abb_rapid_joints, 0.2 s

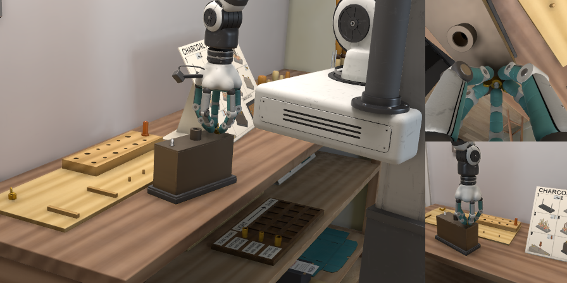R joints 8 25 128 0 26 75, 459 -58 138, 0 0 -100, 11 -99 0, 21, tips 0 -19 147, 17 -6 147, 12 12 146, -11 15 146, -19 -4 147. Torso joints 745. Base. Camera -531 1188 580, 60 -75 -29, -77 -64 6
MoveAbsJ [8.5,25.3,128.1,0.2,26.4,75.1], vmax, fine, tool0;
g_MoveTo 20.7;
Set_thumb [0.0,-19.0,146.6];
Set_index [17.4,-5.7,147.3];
Set_middle [12.2,12.2,145.9];
Set_ring [-10.6,15.5,146.5];
Set_little [-19.1,-4.1,146.9];
Set_torso [745.1];
Set_base [0.0,0.0,0.0];

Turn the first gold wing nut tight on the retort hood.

MoveAbsJ [8.5,25.2,128.1,0.3,26.4,75.1], vmax, fine, tool0;
g_MoveTo 25.3;
Set_thumb [0.0,-19.9,146.7];
Set_index [19.0,-6.3,146.5];
Set_middle [12.1,19.2,145.4];
Set_ring [-12.2,16.5,146.2];
Set_little [-15.9,-7.4,144.6];
Set_base [0.0,-0.1,0.0];
